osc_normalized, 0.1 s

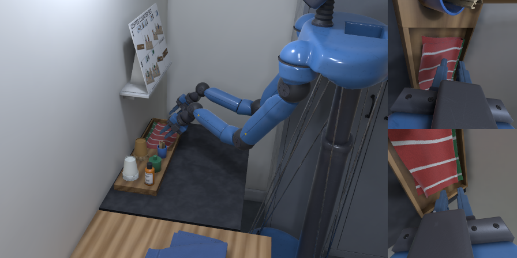R 709 -250 96, 67 12 -73, 72 12 68, 22. L 675 -43 91, 69 2 -72, 72 12 69, 22. Base. Camera 7 1572 1101, 27 -83 -49, -94 -33 4

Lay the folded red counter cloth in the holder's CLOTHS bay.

[-0.136, -0.036, 0.055, -0.007, 0.066, -0.004, 0.53, -0.142, -0.010, 0.056, -0.008, 0.071, 0.005, 0.52, 0.000, 0.000, 0.000]
